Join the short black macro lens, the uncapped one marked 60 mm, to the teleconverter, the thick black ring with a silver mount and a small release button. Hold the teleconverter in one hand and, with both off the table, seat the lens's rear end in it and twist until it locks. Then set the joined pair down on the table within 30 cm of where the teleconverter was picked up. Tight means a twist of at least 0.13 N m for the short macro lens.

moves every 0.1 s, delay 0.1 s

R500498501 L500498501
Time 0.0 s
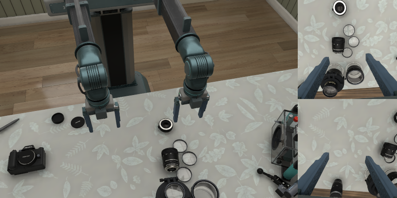C551 R462691373500600500597500524080e454628397 L532691384500600500597500523080e527628409

R502498503500502499500 L499498500
R505498506500505496500 L498498500499500500500
R509497510500510493500 L497498499498501500500
R512497513500514491500 L497498498498501500500
R514496515501515490500 L497498497498501499500
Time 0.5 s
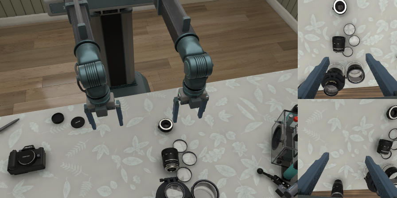C551 R465691376508600500599492513080e452628399 L531691383500600498597501523080e526628409

R515495515501515490500 L496498497498502499500
R515494515502516490500 L496498497498502500500
R515493516503516489500 L497498497498501500500
R514492515503516489500 L497498497497501500500
R514492515503515489500 L496498497497501500500
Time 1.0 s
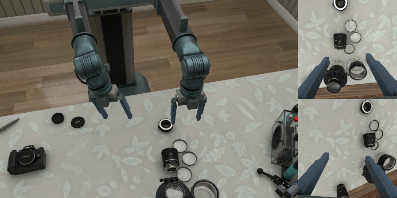C551 R473688384527596499595473483080e449628407 L530691381500600495598501520080e524628409

R515491515504515490500 L496498498498501499500
R515490515505515490500 L496497497498501499500
R514489515506515489500 L496497497498502500500
R514488515506514489500 L496497497498502500500
R514488515506514489500 L496497497498501500500
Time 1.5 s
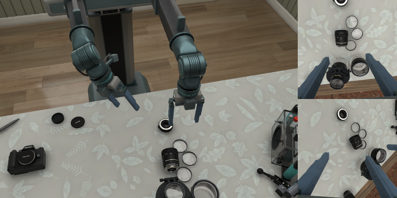C551 R481684392545589497579459453080e446628416 L528691379501600491598501517080e522628410

R514487515507514489500 L497498497498501500500
R514487515508514489500 L497498498498501499500
R514486514508513490500 L496497498497501499500
R514485515508513489500 L496497497497501500500
R514484515509513489500 L497497497498501500500
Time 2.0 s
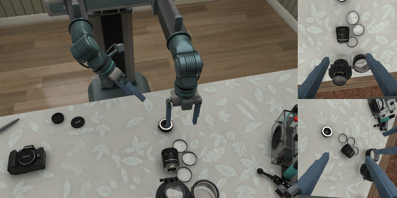C551 R489678399561579496554455429080e443628425 L526690377502599486599500515080e520628410

R514484515509512489500 L497497497498501500500
R513484514510512490500 L497497497498501499500
R513484515511512490500 L497497498498501499500
R513483515511511489500 L496497498498502500500
R513482514511511489500 L496497497498502500500
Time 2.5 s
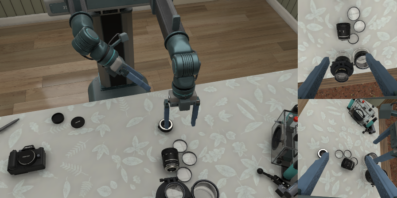C551 R496670407574567495527463411080e442628434 L524690375502598483599500513080e518628411

R513482514511510489500 L496497497498501500500
R513481515512509489500 L496497497498501500500
R513481515512509489500 L497497498498501499500
R513481515513509489500 L497497498498501499500
R513481515513509489500 L496497497498501500500
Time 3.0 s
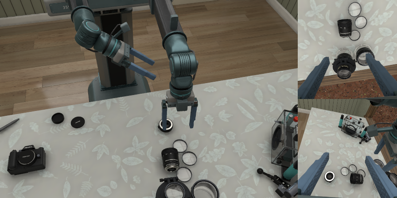C551 R503661415585552493503482402080e442628442 L522689373502598479599500511080e517628411

R511483513512507491500 L496497497498501500500
R508487510509505493500 L498497499498501500500
R505491506505503496500 L499498500
hold
hold
